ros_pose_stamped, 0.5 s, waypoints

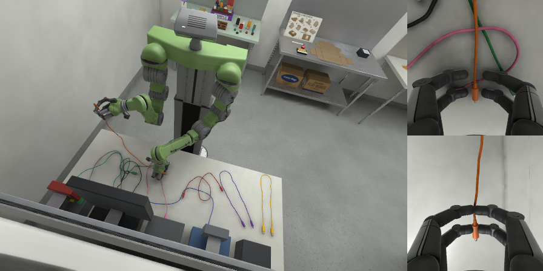R 347 -418 340, 20 -92 -34, 98 21 1, 0, tips 19 -8 131, 18 5 130, -18 11 129, -18 -11 129. L 449 -51 -2, 0 -2 -100, -99 15 -1, 22, tips 18 19 130, 18 -19 130, -18 -19 131, -18 19 130. Base. Camera 894 175 1124, -59 -2 -81, -23 96 14
right_pose: {position: {x: 0.3467, y: -0.4176, z: 0.3400}, orientation: {x: 0.515, y: 0.636, z: -0.359, w: 0.449}}
right_gripper: {position: 0.0000}
right_thumb: {thumb_x: 0.0192, thumb_y: -0.0075, thumb_z: 0.1309}
right_index: {index_x: 0.0184, index_y: 0.0053, index_z: 0.1303}
right_middle: {middle_x: -0.0184, middle_y: 0.0105, middle_z: 0.1288}
right_ring: {ring_x: -0.0184, ring_y: -0.0105, ring_z: 0.1290}
left_pose: {position: {x: 0.4488, y: -0.0509, z: -0.0017}, orientation: {x: 0.651, y: -0.759, z: 0.007, w: 0.004}}
left_gripper: {position: 0.0217}
left_thumb: {thumb_x: 0.0179, thumb_y: 0.0188, thumb_z: 0.1300}
left_index: {index_x: 0.0184, index_y: -0.0189, index_z: 0.1304}
left_middle: {middle_x: -0.0184, middle_y: -0.0194, middle_z: 0.1307}
left_ring: {ring_x: -0.0184, ring_y: 0.0190, ring_z: 0.1304}
base: {forward: 0.0000, left: 0.0000, turn_left: 0.000}

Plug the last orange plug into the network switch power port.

right_thumb: {thumb_x: 0.0181, thumb_y: 0.0156, thumb_z: 0.1095}
right_index: {index_x: 0.0184, index_y: -0.0277, index_z: 0.0972}
right_middle: {middle_x: -0.0184, middle_y: -0.0205, middle_z: 0.1014}
right_ring: {ring_x: -0.0184, ring_y: 0.0210, ring_z: 0.1013}
left_pose: {position: {x: 0.4488, y: -0.0509, z: -0.0018}, orientation: {x: 0.651, y: -0.759, z: 0.007, w: 0.004}}
left_gripper: {position: 0.0117}
left_thumb: {thumb_x: 0.0189, thumb_y: 0.0138, thumb_z: 0.1311}
left_index: {index_x: 0.0184, index_y: -0.0139, index_z: 0.1304}
left_middle: {middle_x: -0.0184, middle_y: -0.0143, middle_z: 0.1307}
left_ring: {ring_x: -0.0184, ring_y: 0.0140, ring_z: 0.1304}
